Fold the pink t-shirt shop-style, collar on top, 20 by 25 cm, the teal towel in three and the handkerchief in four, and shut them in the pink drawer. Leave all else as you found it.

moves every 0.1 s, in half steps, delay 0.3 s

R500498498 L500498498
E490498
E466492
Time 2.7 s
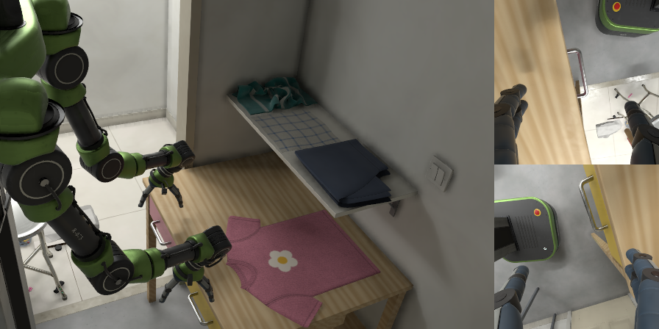C535 R489821516500600500598500517126t500425646i512574647m488574647e442741466 L454827630500600500402500482126t500575645i512426647m488426647e416743573

E432484
E401477
E380473
E376472
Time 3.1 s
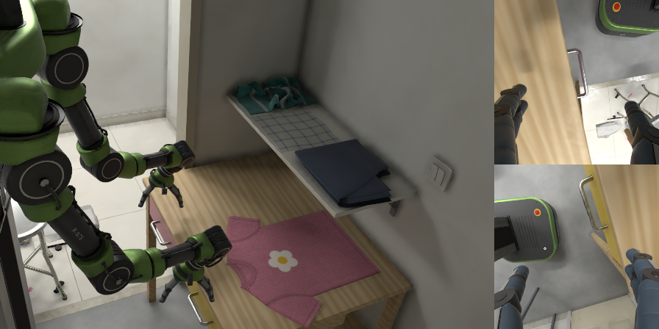C535 R489821516500600500598500517126t500425646i512574647m488574647e442741466 L454827630500600500402500482126t500575645i512426647m488426647e416743573

E389475
E418481
R497500497
hold
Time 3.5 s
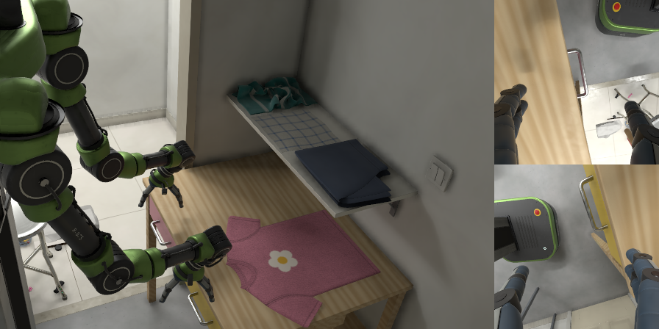C535 R489821516500600500598500517126t500425646i512574647m488574647e442741466 L454827630500600500402500482126t500575645i512426647m488426647e416743573

hold
hold
hold
hold
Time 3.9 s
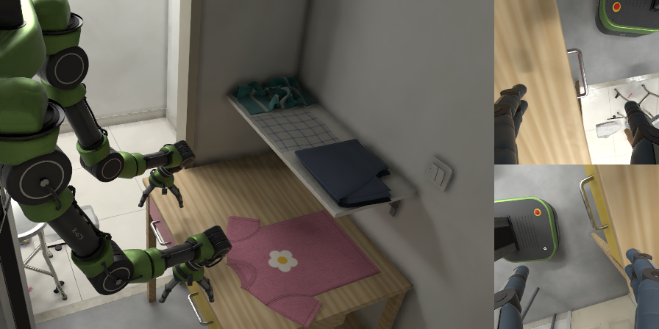C535 R489821515500600500598500517126t500425646i512574647m488574647e442741466 L454827630500600500402500482126t500575645i512426647m488426647e416743573

hold
B500500503
B500500514
B500500531
B500500547
B500500558
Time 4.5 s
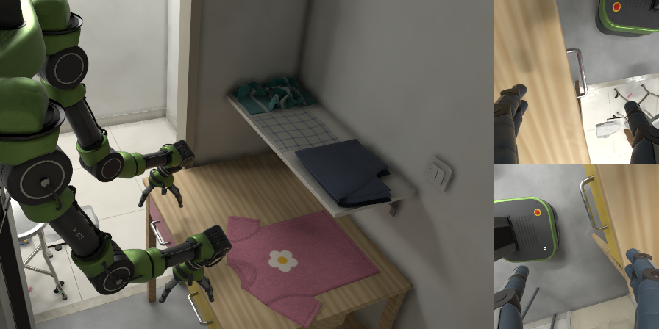C535 R489822516500600500598500518126t500425646i512574647m488574647e442741466 L453827630500600500402500482126t500575645i512426647m488426647e416743573

B500500562
R498498499 B500500560
B500500552
B500500538
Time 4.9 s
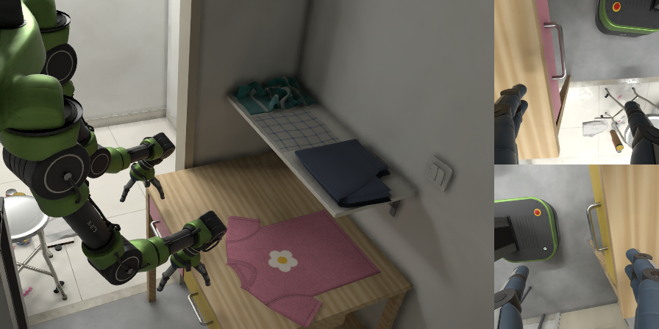C535 R484821531500600500595500533126t500425646i512574647m488574647e446741473 L432827639500600500406500467126t500575645i512426647m488426647e405743576

B500500520
hold
hold
hold
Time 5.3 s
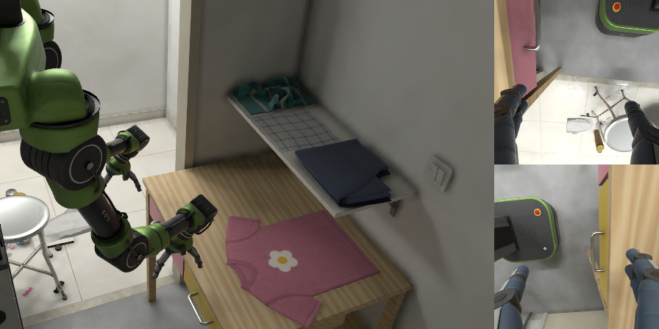C535 R478821545500600500589500546126t500425646i512574647m488574647e448741483 L411827644500600500411500454126t500575645i512426647m488426647e392743578

hold
hold
E490500
E466500
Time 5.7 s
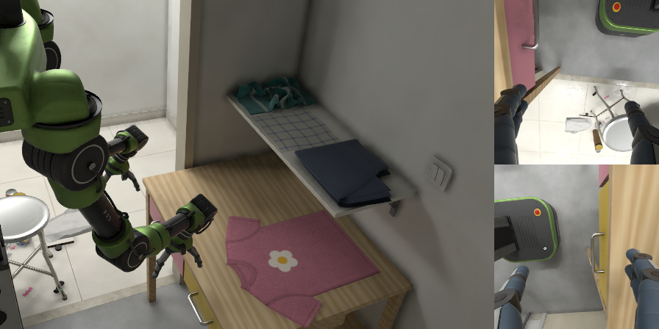C535 R478821545500600500589500546126t500425646i512574647m488574647e449741484 L411827644500600500411500454126t500575645i512426647m488426647e391743578

E439500
E425500
E434500
hold
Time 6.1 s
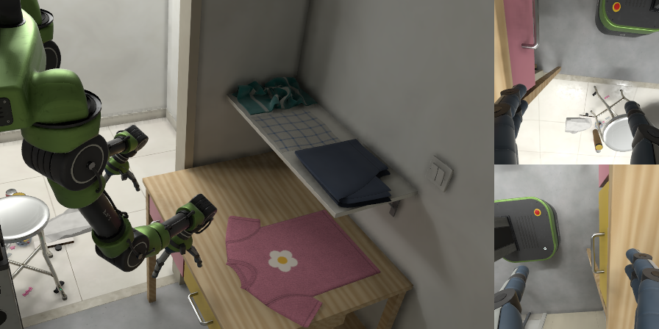C535 R478821545500600500589500546126t500425646i512574647m488574647e449741483 L411827644500600500411500454126t500575645i512426647m488426647e391743578

hold
hold
hold
hold
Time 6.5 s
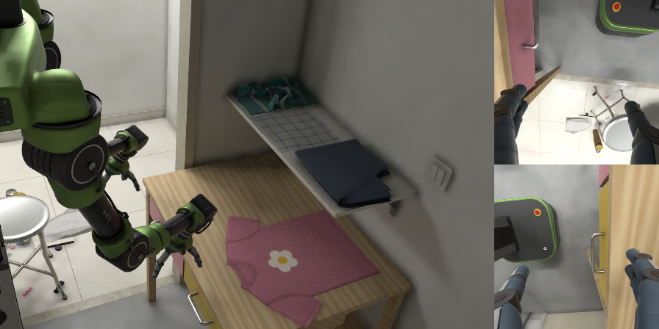C535 R478821545500600500589500546126t500425646i512574647m488574647e449741483 L411827644500600500411500454126t500575645i512426647m488426647e391743578

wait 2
R508498493500508500500t500502500i500499500m500499500 L512498490501492498500t500498501i500502501m500502501
R517496489501516498500t500505502i500496501m500496501 L522498484501484494500t500494502i500504502m500504502
R526496484503524499500t500502501i500499501m500499501 L532498478502480492500t500498501i500502501m500502501
R529496483503526499500t500506502i500495502m500495502 L536496478503478490500t500494502i500505501m500505501
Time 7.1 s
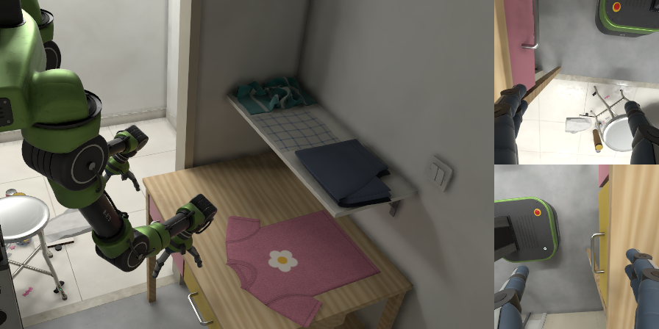C535 R478821545500600500589500546126t500425646i512574647m488574647e449741483 L411827644500600500411500454126t500575645i512426647m488426647e391743578

R531494482503528499500t500500499i500500499m500500499 L540496475503474490500t500499499i500500499m500500499
R531494482503528499500t500506502i500495501m500495501 L541496476503472490500t500494502i500504501m500504501
R531494482503530499500t500499498i500501498m500501498 L542496474501472489500t500502498i500499499m500499499
R533496483504532497500t500500499i500501500m500501500 L545496474501472489500t500500499i500501500m500501500
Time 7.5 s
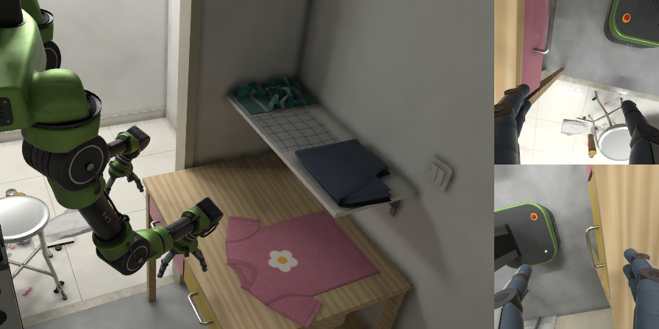C535 R483821543500600501595499532123t500430647i512570648m488570648e449741481 L417827640505600502418505443122t500570647i512431648m488431648e392743577

R536494482504534497500t500508502i500494502m500494502 L549496471502470487500t500492502i500506502m500506502
R539494482504534497500t500502499i500497499m500497499 L551496470502468487500t500498499i500502499m500502499
R539494482503536499500t500501499i500498499m500498499 L556494470501466489500t500499498
R539494482503536499500t500499498i500500498m500500498 L559494472500466491500t500502498i500503498m500503498
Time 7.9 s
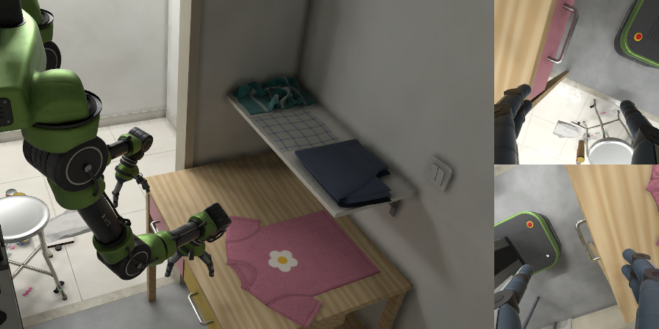C535 R489820540502600502599498513121t500431646i512570647m488570647e450742479 L426827636510599504430510429120t500569647i512431648m488431648e391744575

R540494484503538499500t500502499i500498499m500498499 L562494471497464492500t500498499i500502499m500502499
R540494484504538497500t500503499i500496499m500496499 L565492470495462493500t500496499i500503499m500503499
R540494484504538497500t500504500i500496500m500496500 L570488468495460493500t500496500i500504500m500504500
R541494485504540497500t500504500i500495500m500495500 L571488467495460493500t500495500i500504500m500504500
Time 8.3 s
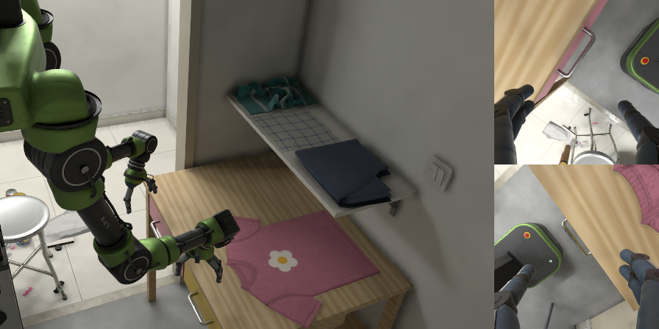C535 R497819537503600503599498490114t500435646i512565647m488565647e451742476 L436826631515599508448514416113t500566646i512436647m488436647e392744572

R543494486504540497500t500502500i500498500m500498500 L573486468492458494500t500495500i500505500m500505500
R542494488504540497500t500508501i500493501m500493501 L575486469492458494500t500494501i500503501m500503501
R542494488504542497500t500503500i500497500m500497500 L576484469492458494500t500497500i500502500m500502500
R541494490504542497500t500504500i500495500m500495500 L575486467493458492500t500496500i500503500m500503500
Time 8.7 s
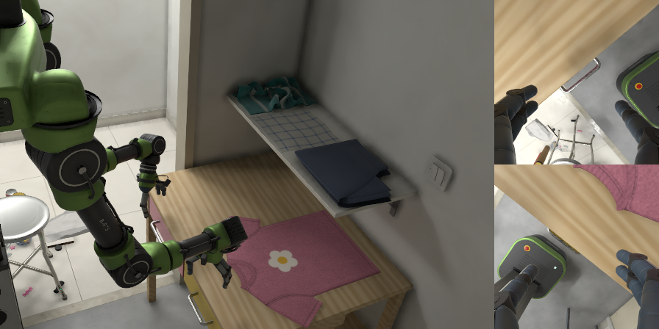C535 R504818535505600504594497466104t500439646i512560647m488560647e452742473 L449825626516598509471513405103t500560646i512440647m488440647e394744572

R542492492504542497500t500503500i500496500m500496500 L575484469493456492500t500489501i500509501m500509501
R541492494504542497500t500504500i500496500m500496500 L572484469495456493500t500496500i500504500m500504500
R541492494503542499500t500504500i500495500m500495500 L570484473494456495500t500497499i500503499m500503499
R540492496503542499500t500503500i500496500m500496500 L567486474493458496500t500498499i500502499m500502499
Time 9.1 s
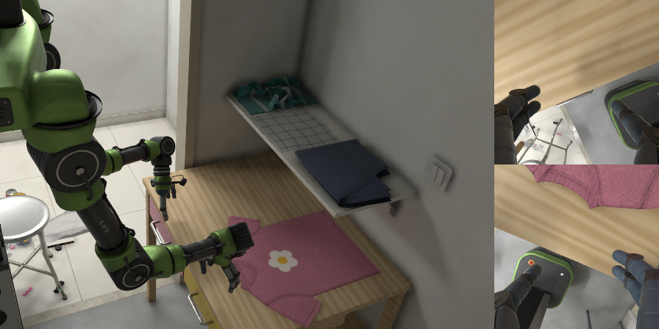C535 R512817533507600505582497442094t500444646i512555647m488555647e453742472 L464822620517598509498509400094t500555646i512444647m488444647e397743572

R542494497502542501500t500504500i500495500m500495500 L566488473492458498500i500504500m500504500
R541494499502542501500i500495500m500495500 L563488474493458501500t500496500i500505500m500505500
R541494499501542503500t500504500i500495500m500495500 L563488474495458502500i500505500m500505500
R541492499501542503500t500504500i500495500m500495500 L562488476495458502500t500495500i500505500m500505500
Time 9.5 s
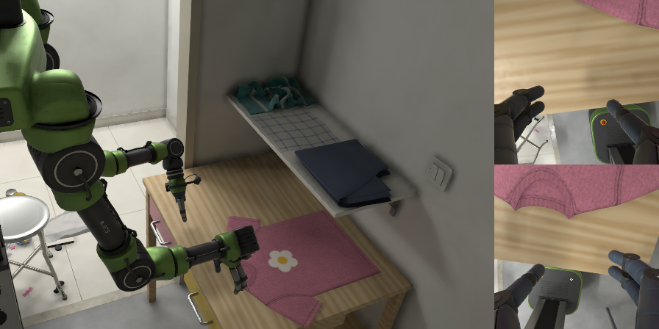C535 R520816532509600504563498423085t500448646i512550647m488550647e455742471 L477820616517598510526505404083t500549645i512449647m488449647e399743571

R541492499501542503500t500504500i500495500m500495500 L560488475495458502500i500505500m500505500
R538494499501542503500t500504500i500495500m500495500 L558488474493458501500t500494500
R538494501501542503500t500504500i500496500m500496500 L557488476493460501500t500486498i500510499m500510499
R539492502501540503500t500504500i500495500m500495500 L557488477495460502500t500495500i500505500m500505500
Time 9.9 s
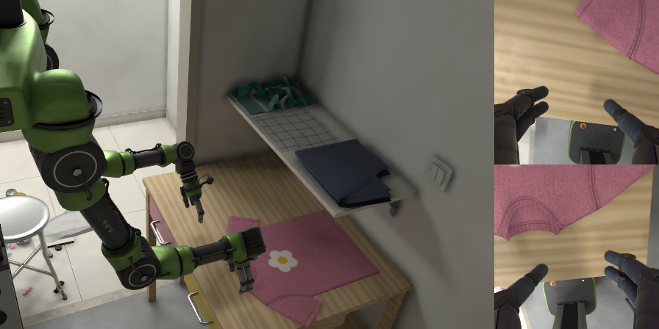C535 R528815532507600502540499409074t500453646i512544647m488544647e458741472 L488818611512599510551502414073t500545645i512455647m488455647e404742571

R539492502501540503500t500504500 L553490480495462502500i500501500m500501500
R538494501501538503500t500504500i500495500m500495500 L552488482495462502500t500496500i500504500m500504500
R537494503502538501500t500505500 L548490480495462502500t500500501i500503500m500503500
R535494502502536501500t500505500i500495500m500495500 L548488482496462500500t500496500
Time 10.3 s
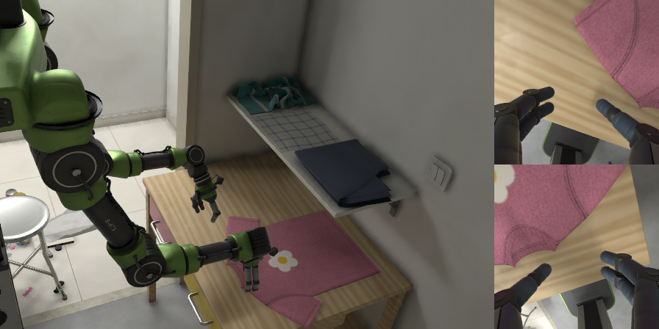C535 R536814533505600501515500401065t500457646i512539647m488539647e461740473 L499816607508599508571500430056t500535645i512462646m488462646e409740571

R534494504500536500500t500505500 L543490482495464502500t500500501i500503500m500503500
R533494506499536502500t500505499i500496499m500496499 L542490483495466502500t500496499i500503500m500503500
R530494507501534503500t500513497i500490498m500490498 L542490483495466502500t500490498i500508499m500508499
R530494507501532503500t500502500i500499500m500499500 L540492484496468500500t500497500i500505500m500505500
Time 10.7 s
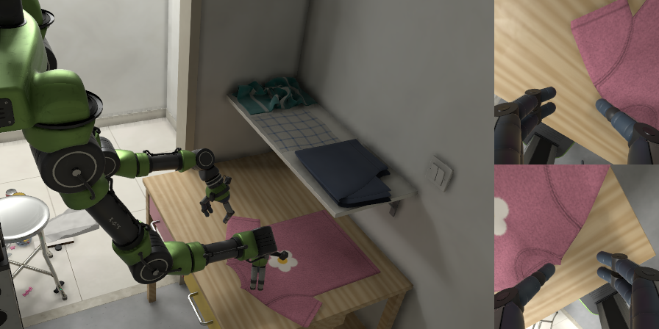C535 R543814533504600500491501400054t500463646i512534647m488534647e465738474 L508815604505600506586499449052t500534645i512465646m488465646e415738571

R530494507502532501500t500505499i500496500m500496500 L536492487497468501500t500497500i500503500m500503500
R529494506499530502500t500500501i500499501m500499501 L533492488497470501500t500501501i500502501m500502501
R526492507500528500500t500503500i500498500m500498500 L531492489496472503500t500498500i500501500m500501500
R523494507499526502500t500501501i500498501m500498501 L529492488495474502500t500495499i500504499m500504499
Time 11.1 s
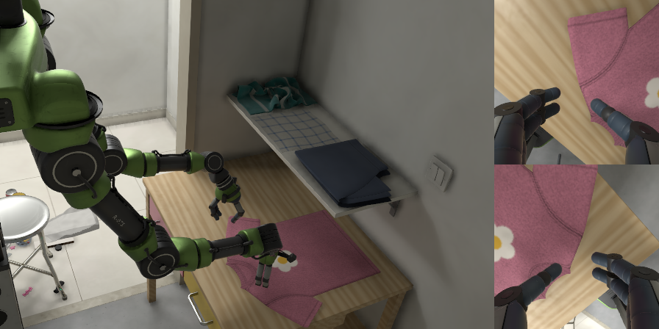C535 R549813534502600500470500405041t500471645i512529646m488529646e468736476 L516814601502600503595499469040t500528645i512471646m488471646e420736571

R521496506502526501500t500503500i500497500m500497500 L528492490496474500500t500499500i500501500m500501500
R520496506502524501500t500499500i500500501m500500501 L522494491497476501500t500496499i500504499m500504499
R512496504500516500500t500499500i500499500m500499500 L514494494t500502501i500501501m500501501
Rt500499500i500501500m500501500 L505496496500494500500
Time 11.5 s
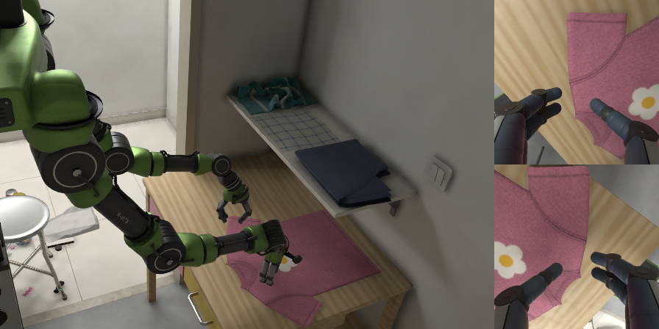C535 R554812536500600500453500411037t500473645i512527647m488527647e472734479 L522812599500600501599500486035t500525645i512473646m488473646e426733571

hold
R496498498
hold
hold
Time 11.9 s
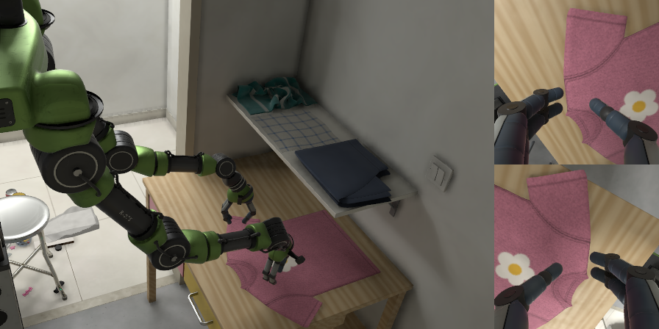C535 R556812537500600500446500416037t500472645i512526647m488526647e474732480 L525812598500600500600500495035t500526645i512474647m488474647e429731571

hold
R496498498 L496496500
hold
hold
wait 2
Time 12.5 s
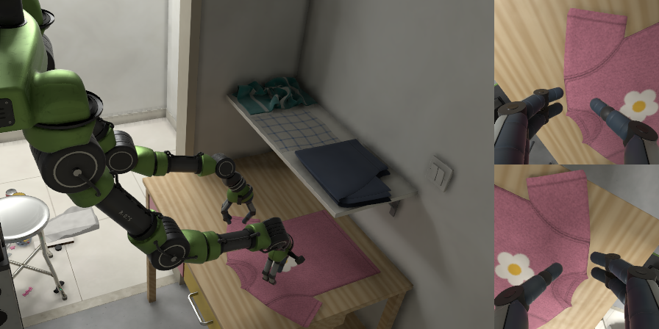C535 R556812537500600500446500416037t500472645i512527647m488527647e474732480 L525812598500600500600500495036t500527646i512474647m488474647e429731571

R498502499 L498502499
R498514499e505514503 L498516499e505514503
R498532499e505532503 L498534499e505532503
R496550498e505546503 L496550498e505544503
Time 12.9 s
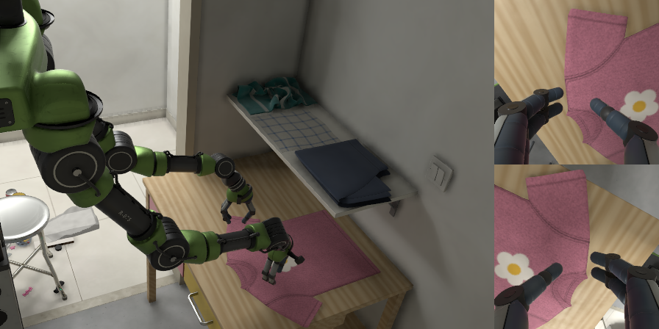C535 R556812536500600500446500416037t500472645i512527647m488527647e474732480 L524812598500600500600500495036t500527646i512474647m488474647e428731571

R498558499e509544505 L498558499e509544505
R498554499e507544504 L498554499e509544505
R498548499e505544503 L498548499e507544504
R498536499e502546501 L498536499e502546501
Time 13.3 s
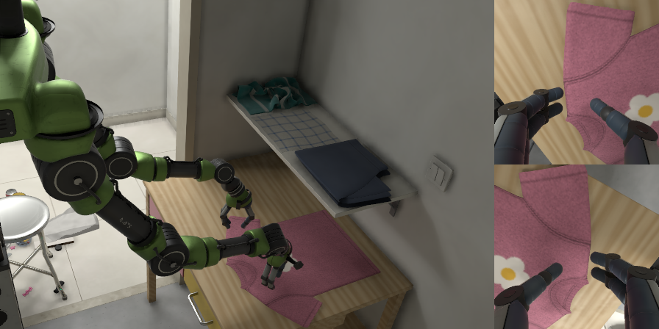C535 R556819536500600500446500416037t500472645i512527647m488527647e474737480 L524819598500600500600500495036t500527646i512474647m488474647e428736571

R496520498e502536501 Le502536501
R498506499
hold
hold
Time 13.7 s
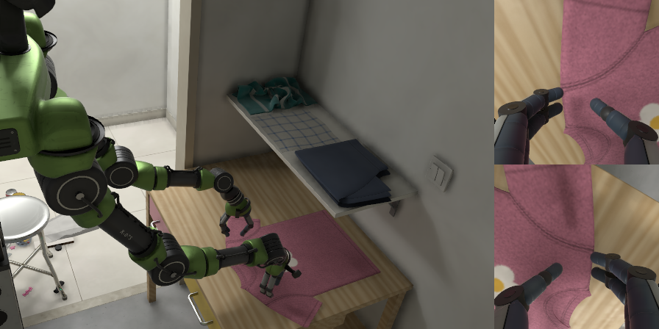C535 R556828536500600500446500416037t500472645i512527647m488527647e474746480 L524828598500600500600500495036t500527646i512474647m488474647e429745571

hold
L498500499
hold
R497504501 L498504499
R499508502 L501508498
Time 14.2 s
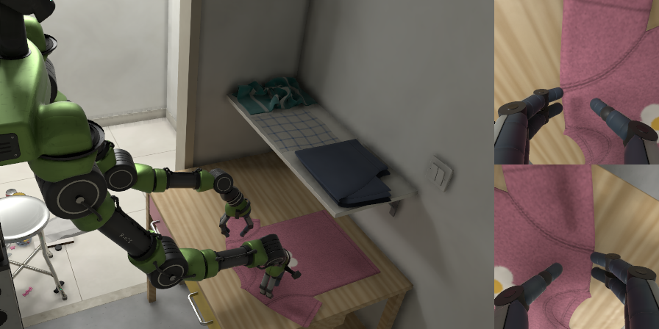C535 R556828536500600500446500416037t500472645i512527647m488527647e474748480 L524828598500600500600500495036t500527646i512474647m488474647e428748571

R499514502 L501514498
R501516503 L503516499
R501518503 L504518497
R503518504 L504518497
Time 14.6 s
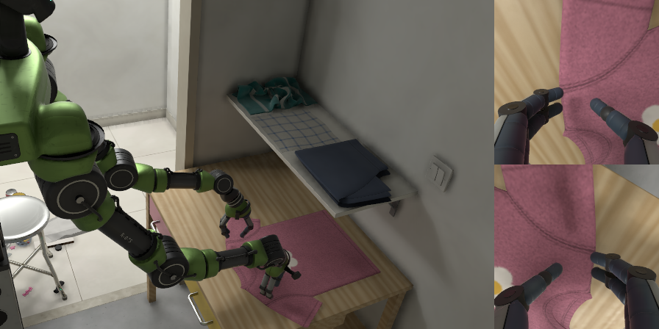C535 R556829537500600500446500416037t500472645i512527647m488527647e474748480 L525829598500600500600500495036t500527646i512474647m488474647e429747571

R501516503502500501500 L502518496
R501514503 L503514499
R500508500 L501508498
hold
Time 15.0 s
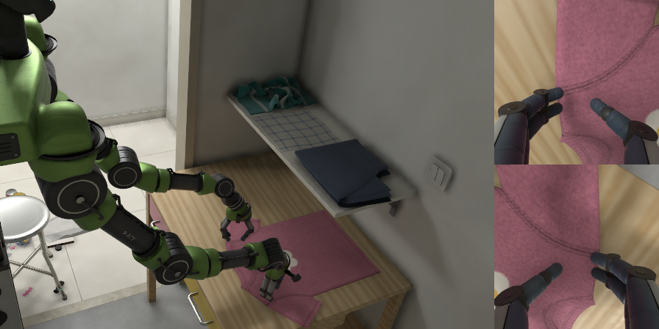C535 R557833537500600500446500416037t500472645i512527647m488527647e476746482 L526833598500600500600500495036t500527646i512474647m488474647e431745571

hold
L496498498
hold
hold
R498500499 L498500499
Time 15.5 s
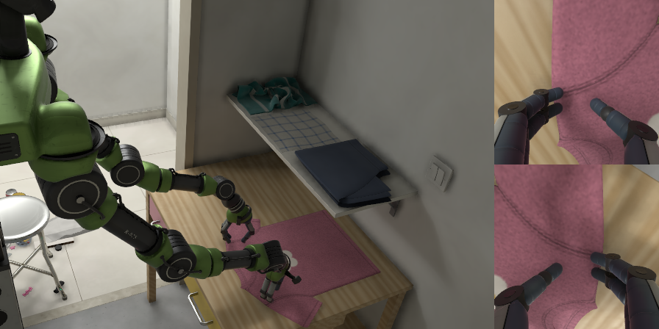C535 R557835538499600500446500416037t500472645i512527647m488527647e478745483 L526835598500600500600500495036t500527646i512474647m488474647e433744572

R498502499 L498502499
hold
hold
hold
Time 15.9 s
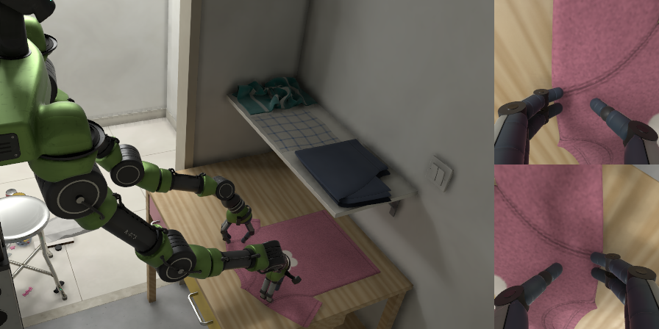C535 R557835538499600500446500416037t500472645i512527647m488527647e478745483 L526835597500600500600500495036t500527646i512474647m488474647e433744572

R498500499 L498498499
L498500499
R497500501 L498500499
hold
hold
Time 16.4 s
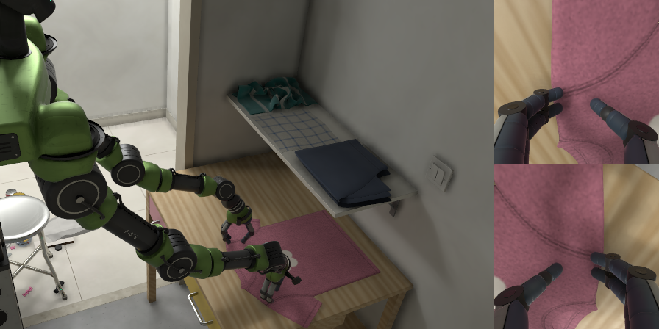C535 R557835538499600500446500416037t500472645i512527647m488527647e479745483 L526835597500600500600500495036t500527646i512474647m488474647e434744572

L496498500
hold
R496498498
R496500498 L498500499
R498502499
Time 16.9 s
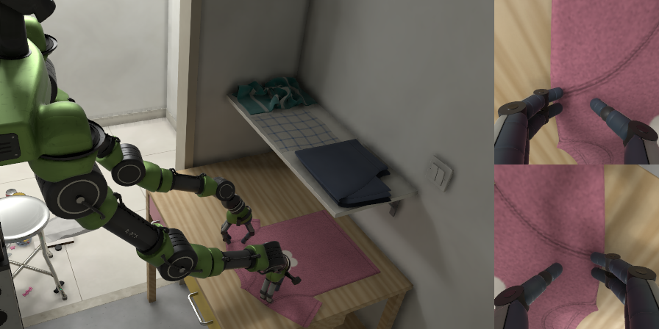C535 R557836538500600500446500416037t500472645i512527647m488527647e479744483 L526836597500600500600500495036t500527646i512474647m488474647e434743572

L498500499
hold
hold
R496496498 L496498498
hold
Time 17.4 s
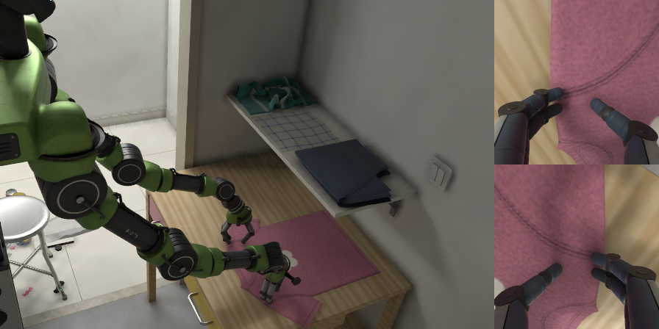C535 R557836538499600500446500416037t500472645i512527647m488527647e479744483 L526836598500600500600500495036t500527646i512474647m488474647e434743572

hold
hold
hold
R498500499 L498500499
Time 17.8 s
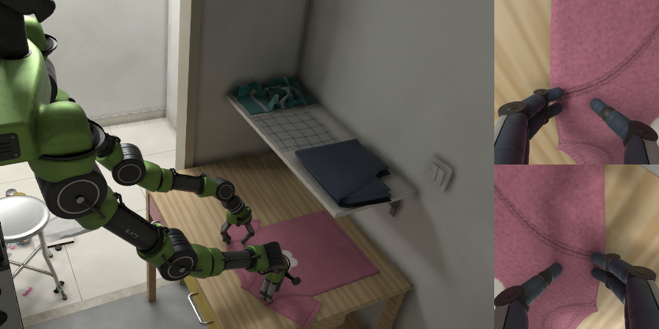C535 R557836538500600500446500416037t500472645i512527647m488527647e479744483 L526836597500600500600500495036t500527646i512474647m488474647e434743572

R498502499
hold
L496498498
hold
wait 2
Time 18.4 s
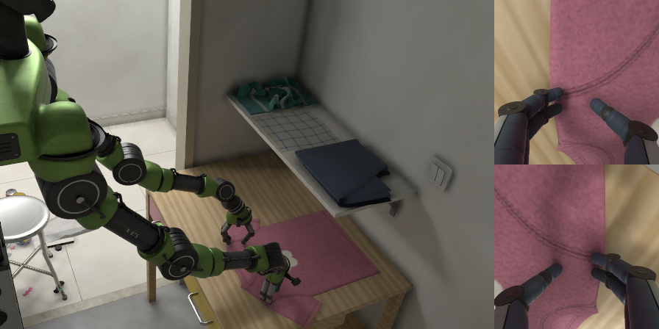C535 R557837538499600500446500416037t500472645i512527647m488527647e480744484 L526837597500600500600500495036t500527646i512474647m488474647e435743573

hold
hold
hold
R496498498 L496498498
R496500498 L496500498
hold
R498500499
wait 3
